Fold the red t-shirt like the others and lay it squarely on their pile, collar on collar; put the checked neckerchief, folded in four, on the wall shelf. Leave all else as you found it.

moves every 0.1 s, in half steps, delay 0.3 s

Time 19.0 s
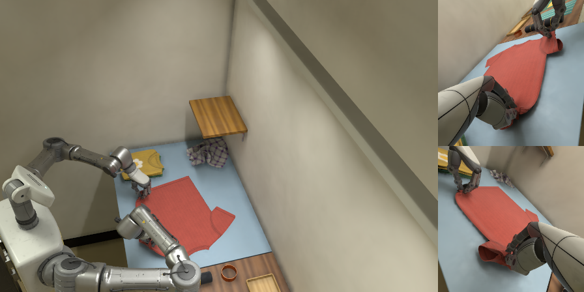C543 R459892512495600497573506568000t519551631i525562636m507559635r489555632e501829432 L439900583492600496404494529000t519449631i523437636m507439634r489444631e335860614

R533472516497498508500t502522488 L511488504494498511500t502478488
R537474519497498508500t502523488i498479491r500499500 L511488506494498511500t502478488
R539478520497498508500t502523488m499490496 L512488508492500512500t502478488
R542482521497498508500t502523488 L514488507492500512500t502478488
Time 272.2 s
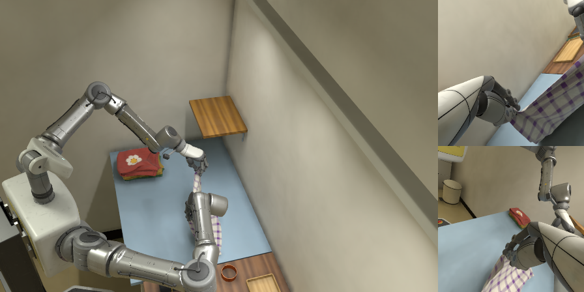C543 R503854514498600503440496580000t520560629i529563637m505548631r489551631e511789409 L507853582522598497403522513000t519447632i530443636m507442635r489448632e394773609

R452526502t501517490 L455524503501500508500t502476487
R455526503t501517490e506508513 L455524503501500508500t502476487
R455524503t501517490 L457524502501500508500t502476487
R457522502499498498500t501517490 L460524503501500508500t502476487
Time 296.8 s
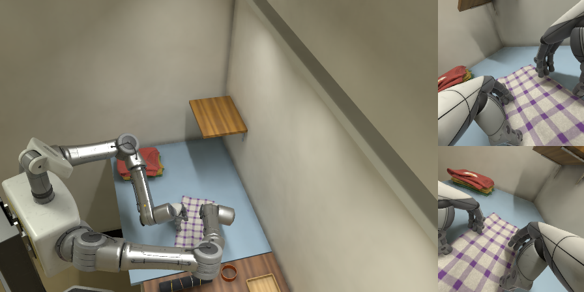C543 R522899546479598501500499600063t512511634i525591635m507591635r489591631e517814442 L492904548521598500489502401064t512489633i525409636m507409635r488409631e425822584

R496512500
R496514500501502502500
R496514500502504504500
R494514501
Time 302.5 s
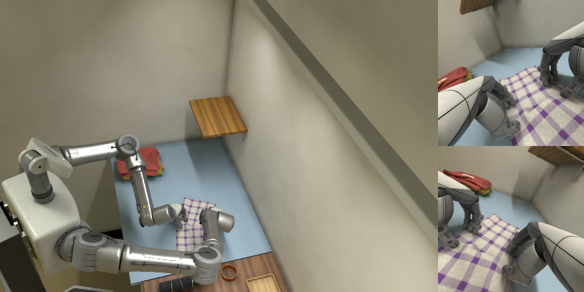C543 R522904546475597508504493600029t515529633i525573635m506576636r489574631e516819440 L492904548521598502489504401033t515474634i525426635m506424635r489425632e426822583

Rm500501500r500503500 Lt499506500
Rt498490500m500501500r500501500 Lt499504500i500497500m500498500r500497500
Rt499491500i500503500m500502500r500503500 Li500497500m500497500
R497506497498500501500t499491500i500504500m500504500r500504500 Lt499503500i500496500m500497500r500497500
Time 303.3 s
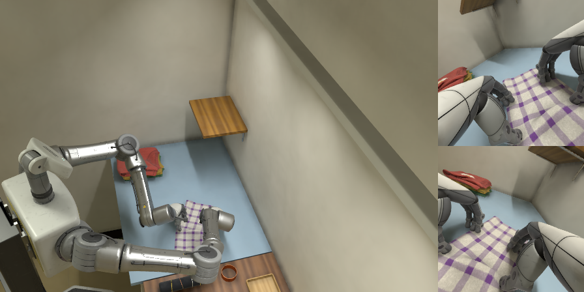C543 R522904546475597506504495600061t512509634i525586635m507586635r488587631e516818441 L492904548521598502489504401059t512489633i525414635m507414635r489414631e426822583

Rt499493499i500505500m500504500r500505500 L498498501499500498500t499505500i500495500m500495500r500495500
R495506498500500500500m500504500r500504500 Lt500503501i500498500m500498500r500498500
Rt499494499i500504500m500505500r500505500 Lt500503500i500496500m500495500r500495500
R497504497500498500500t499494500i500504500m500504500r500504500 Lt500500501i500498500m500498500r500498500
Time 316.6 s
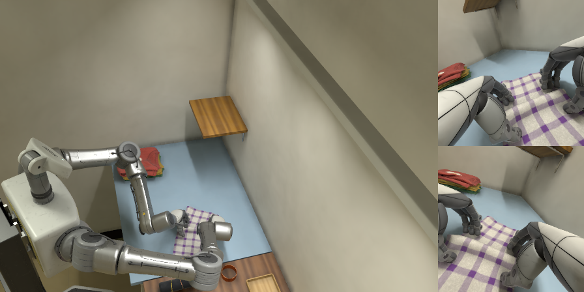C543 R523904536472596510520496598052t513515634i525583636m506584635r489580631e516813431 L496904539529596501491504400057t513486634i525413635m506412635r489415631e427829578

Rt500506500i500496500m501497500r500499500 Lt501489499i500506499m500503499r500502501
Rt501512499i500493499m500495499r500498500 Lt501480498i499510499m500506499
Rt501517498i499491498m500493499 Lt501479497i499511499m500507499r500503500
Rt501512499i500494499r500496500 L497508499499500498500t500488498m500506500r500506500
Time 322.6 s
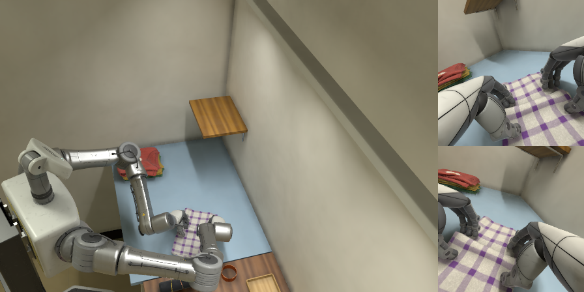C543 R523904535473596510521496598049t513517634i525582635m506583635r489584631e516813431 L495904539529596502491505401043t514479634i525419635m507419635r488418631e427829577

Lt499504500r499493501
R494504501t499495500m500504500 Lm500498500
Rt499495499i500503500m500503500r500505500 Lt499505500i500497500m500497500r499492501
L499504503497500499500i500498500m500498500r499494501
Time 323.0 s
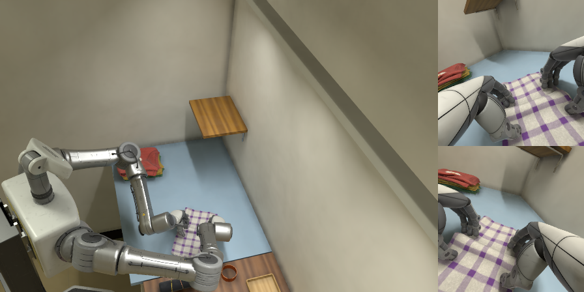C543 R523904535472596510521496598055t513514634i525586635m506586635r489589631e516813431 L495904539529596502491505401048t513481634i525417635m507417635r489414631e427829577

Rt499493499i500504500m500504500r500507500 Lt499507500i500496500m500496500r500492500
R496504500498500501500t499495500m500503500r499505500 L498506501t499504500i500498500m500498500r500494500
Rt499493500i500505500m500506500r499507500 Li500496500m500496500r500491500
Ri500503500 Lm500498500r499495500
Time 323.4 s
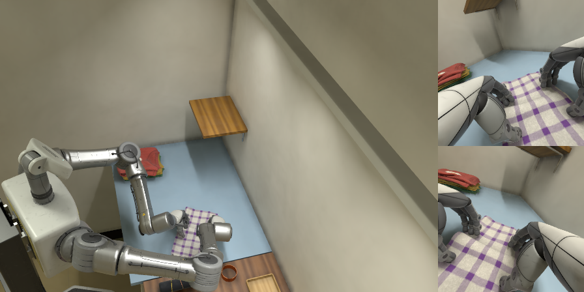C543 R523904535473596510521496598063t512510633i525589635m506589635r489592631e516813431 L495904539529596501491504400055t513486634i525414635m507414635r488411631e427829578

Rt499494500i500505500m500507500r499508500 Lt499505500i500495500m500496500r499493500
Ri500503500r499504500 Lt499504500i500498500m500498500r499497500
R494504501t499494500i500505500m500507500r500506500 Lt499507500i500496500m500496500r499495500
Rt499495500m500503500 Lt499507500m500497500
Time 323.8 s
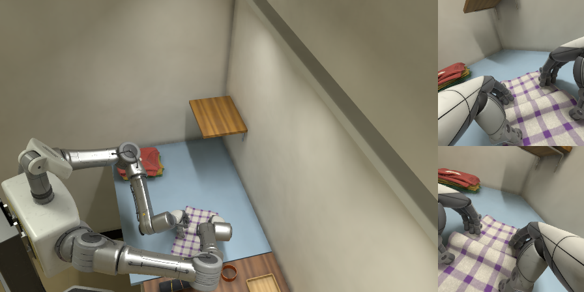C543 R523904535473596509521496598074t511504633i525594635m506595635r489598631e516813431 L495904539530596501491504400061t512488634i525410635m507410635r489405631e427829578

R495504498m500501500 Lt499507500m500497500
Lr500499501
Rm500499500r500499500 L498506501500500500500t499504499r500500501
Rt500500501m500498501r500498500 Lr500501501
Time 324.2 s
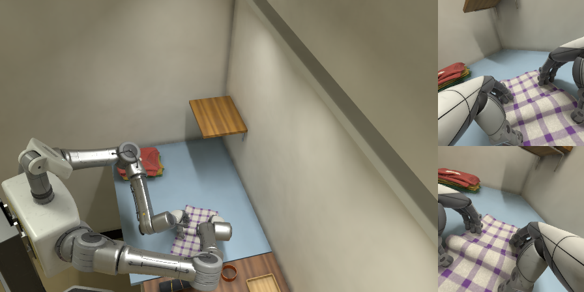C543 R523904535472596509521497598084t510499633i525599635m506601635r489605631e516813431 L496904539530595500491503400071t511493634i525406635m507406635r488401631e427829578

Rt500501501r500497500
R496502500i500499500m500499500r500499500 L498502501t500501500r500502501
R496498500t500507501i500496501m500498500r500497500 L498496501t500500501r500502500
R496494500t501514501i499493501m500497500r500493500 L498492501t500499501r500503500
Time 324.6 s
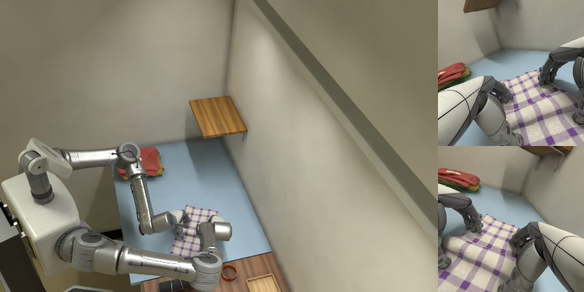C543 R523904535472596509521497598084t510499634i525599635m506600635r489604631e516813431 L495904539529596501491504400074t511496633i525406635m507405635r489401631e427829578

R496490500t501521500i499489500m500495500r500492500 L498490501t500497500r500503500
R496490500t500520499i499490500m500495500 L497490499t501496500m500501500r500501500
R495492498t499491499i501507500m500502500r500503500 L497492499t500496500i500503500m500502500r500504500
Rt498487499i501509500m500502500r500502500 L497494499t500499500i500502500m500501500r500500499
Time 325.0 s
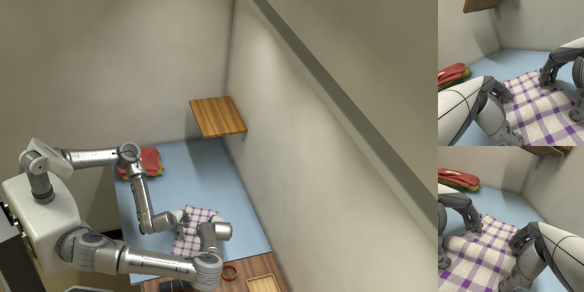C543 R523904535472596509521497598071t512508635i525594636m506598636r489598631e516813431 L496904539529596501491503400074t511496634i525406635m507405635r489404632e427829578

R497496497r500502500 L497496497t500499500i500501500r500502500
R496498495t500499499i500498499m500497500r500497500 L497498497t500490500i500505500m500503500r500504500
R496498495 L496498495t500499500i500501500m500501500r500501500
R495498494t500503500i500500499r500497500 L496498495t500498500i500504500m500504500r500503500
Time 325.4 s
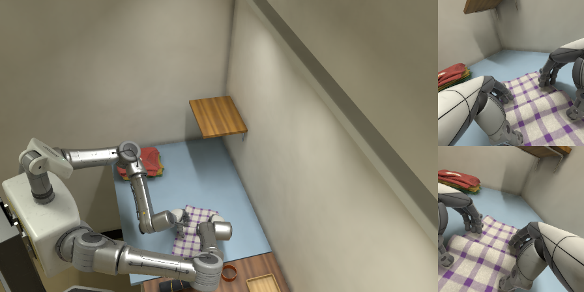C543 R523903535472596509521497598073t511507634i525596636m507597635r489598631e516812430 L496902539530596501491503400069t512492634i525408635m507407635r489406631e427828578

R495496494t501504500i500499500m500496500r500496500 L496498495498500501500t500498500i500504500m500505500r500505500
R495498494498500501500t501505500i500495500m500495500r500495500 L496498495t501496500i500505500r500505500
R496498495t501505500m500495500r500495500 L496498495t501496500i500505500m500505500r500505500
R497498497t501504500i500495500m500495500r500495500 Lt501496500i500505500m500505500r500505500
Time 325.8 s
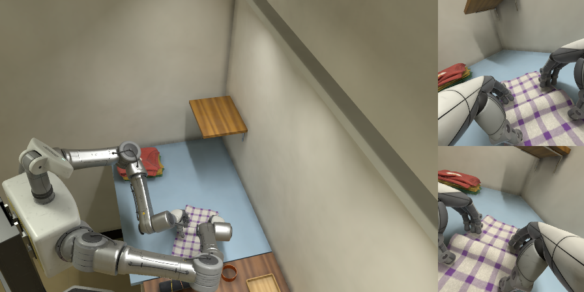C543 R523902533472596509521497598069t512509634i525595635m506594636r489594631e516812429 L495902538529596500491503400061t512488634i525412635m507411635r489410631e427828578

R497496497i500498500m500499500 L497498497t501496500m500505500r500505500
R495498498t501511499i500494500m500497499 Lt501496500
Rt500501500i500498500m500498500 Lt500497500i500502500
Rt500506500i500496500m500496500 Lt500491499i499506499m500503499
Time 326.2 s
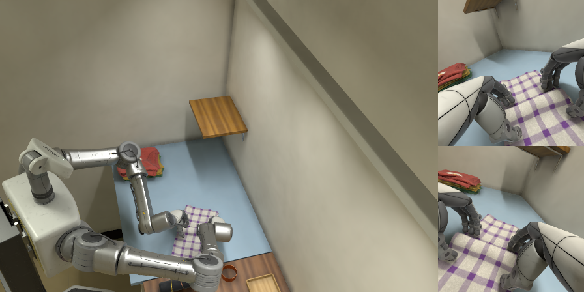C543 R523902532472596509521497598057t513514634i525588635m506588636r489588631e516811428 L495902537529596500491502400049t513483634i525418635m507417635r489417631e427829578

R496498500t499496500i500501500m500499500r500499500 Lt500499500i500501500m500501500
L497500499i500499500
Rt499496500
R496500500 L497502499t500501500i500498500
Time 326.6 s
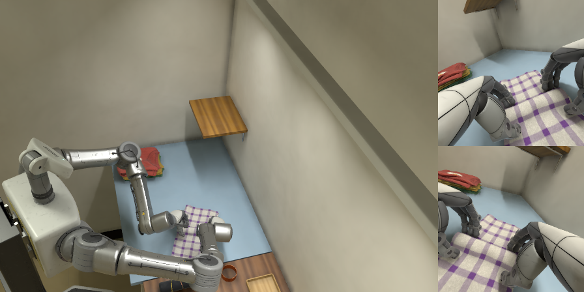C543 R522902532472596509521498598049t514519634i525585635m506585635r489587631e516811428 L495902537529596500491502400039t514477634i524422635m507420635r489418631e427829577

R496502500 L498504501i500499500r500501500
R496504500 L498504501
R496506502 L497504499
L496502500
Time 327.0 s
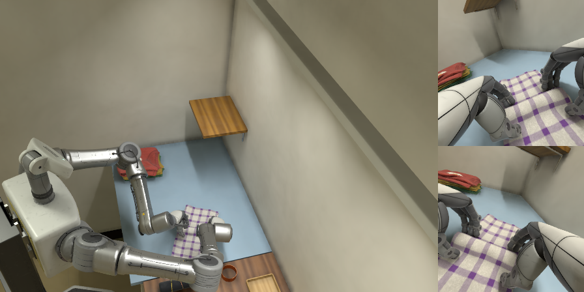C543 R522903532472596509521498598054t513516634i525586635m506586635r489587631e516812428 L495903537529596500491503400044t514479634i525419635m507419635r489418631e427829577

hold
hold
hold
R497498497t500503500i500497500m500497500r500497500 L497498499496500500500t500498500i500502500m500502500r500502500e498494505
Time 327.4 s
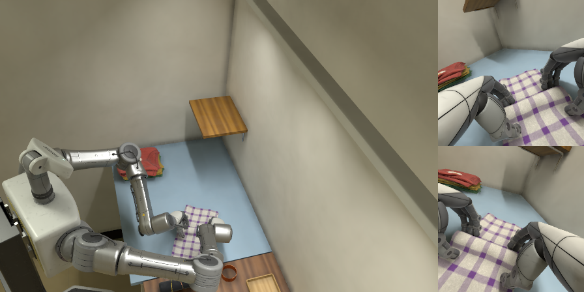C543 R522904532472595509521497598054t513516634i525586635m506586635r489586631e516812429 L495904537529596500491503400044t514479634i525419635m507419635r489419631e427830577

R496496495497500499500t501509500i500495500m500498500r500494500 L497496499491500500500t500492499i500504500r500505500
R495496494496500500500t502522497i499489499m500494499 L497494499489500500500t501480496i499510498m500506498r500505500
Rt503533492i499482497m500491498r500495500 L497496497489500500500t502478495i499512498m500507498r500505500
R496498495496500502500t503530491i499482496m500488498r500495500 L497498497492500501500t502475492i499515497m500509498r500504500
R496498495t498489503i501503501m500501501r500498500 L497498497494500501500t498510503i501496502m500499502
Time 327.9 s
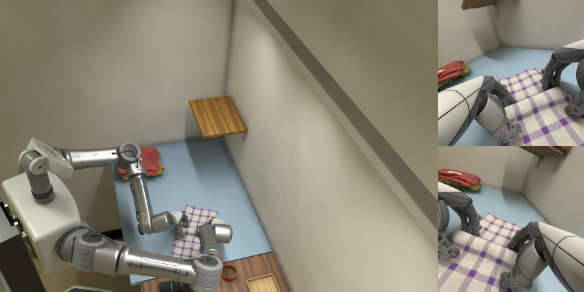C543 R522904532472596508521498598049t513518634i525583635m506584635r489584631e516812428 L495904536529596497491499400040t514477634i525421635m507421635r489421631e427829578

R496498495497500499500t496479506i501508503m500501502r500497500 L497496497496500500500t497515505i501495502m500500502
R496498495497500499500t497486505i501505502r500497500 L497498497496500500500t498507503i500499501m500499501r500504500
Rt499493501i500501500m500498500r500498500 L497498497t499505501i500500501m500502500r500501500
Rm500498500
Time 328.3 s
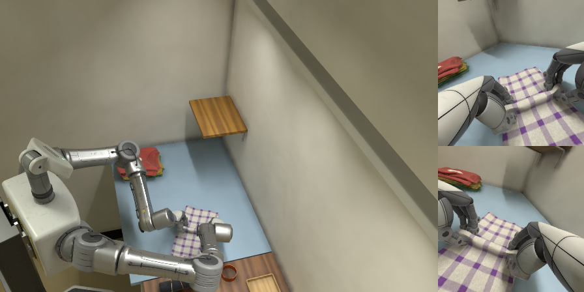C543 R522904531471596506521501598008t518546628i524567633m506574634r489577631e516811428 L495903535528595491491493401008t518455629i524434633m507428634r489427631e425829580

Ri500502500 Lt499505501r500498500
Rt500501500i500500501r500499500 Lt500500501i500501500m500501500r500501500
Rt500501500i500501500r500497500 Lt500499500i500503499r500504500
Rt500507499i500497499m500498499r500495500 Lt500493499i500506499m500502500r500507500
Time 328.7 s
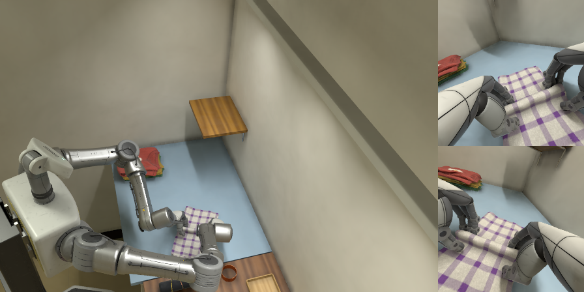C543 R522904530471596505521502598031t515528634i525574635m506576635r489575631e516811428 L495903535528595489491491401024t515469633i524429636m507428635r489428631e425829581

Rt500500501i500498500m500499500r500499500 Lt500499500i500501500m500499500r500501500
Rt500502500i500499500r500499500 Lt500496499i500502499m500501499r500502500
Rt500509498i499495500m500497500r500498500 Lt500503500i500497500m500501500r500497500
Rt500501500i500499500m500498500r500499500 Lt500501500i501500500r500499500
